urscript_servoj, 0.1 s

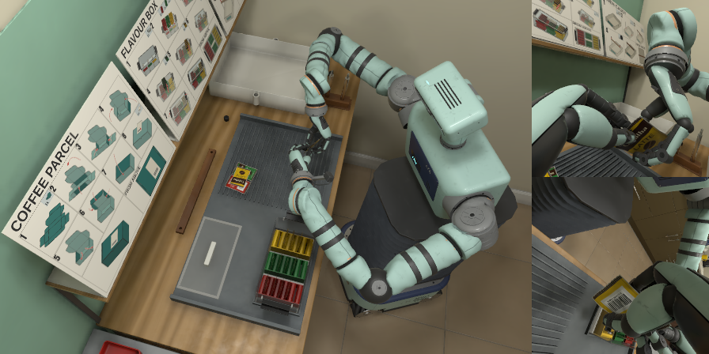R joints 81 79 -41 124 143 -85 -47, 433 -152 235, 46 12 -88, -58 79 -19, 9, tips 12 28 104, 14 49 105, 4 50 105. L joints 80 33 -48 92 138 -50 22, 456 -124 267, -65 -63 -43, -55 78 -30, 0, tips 13 -35 105, 18 -46 106, 3 -47 105. Torso joints 155. Base. Camera 781 581 1343, -14 -50 -85, -97 23 2
servoj([1.4085, 1.3834, -0.7228, 2.1646, 2.4887, -1.4802, -0.8235]) # right
rq_move(228) # right
set_thumb([0.012, 0.028, 0.104]) # right
set_index([0.014, 0.049, 0.105]) # right
set_middle([0.004, 0.050, 0.105]) # right
servoj([1.3924, 0.5790, -0.8294, 1.6107, 2.4128, -0.8779, 0.3862]) # left
rq_move(255) # left
set_thumb([0.013, -0.035, 0.105]) # left
set_index([0.018, -0.046, 0.106]) # left
set_middle([0.003, -0.047, 0.105]) # left
set_torso([0.155])
set_base([0.000, 0.000, 0.0000])

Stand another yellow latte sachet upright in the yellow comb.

servoj([1.3669, 1.4335, -0.6958, 2.2030, 2.5021, -1.4586, -0.8509]) # right
rq_move(142) # right
set_thumb([0.012, 0.010, 0.104]) # right
set_index([0.015, 0.066, 0.105]) # right
set_middle([0.004, 0.063, 0.105]) # right
servoj([1.4010, 0.5892, -0.8117, 1.5895, 2.4437, -0.9125, 0.3860]) # left
rq_move(253) # left
set_thumb([0.014, -0.046, 0.101]) # left
set_index([0.017, -0.039, 0.104]) # left
set_middle([0.003, -0.044, 0.104]) # left
set_base([0.000, 0.000, 0.0002])
